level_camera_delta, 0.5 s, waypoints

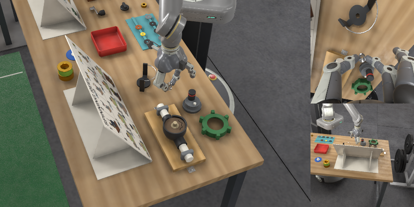R 87 1195 1122, 4 100 3, 70 -5 71, 15, tips 0 -21 175, 30 95 176, 0 17 178, -30 95 176. Camera 1272, 2 76 65, 100 -3 0

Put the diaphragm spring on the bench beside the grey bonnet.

R499547511501500500486t500509497i500500500m500487495r500500500
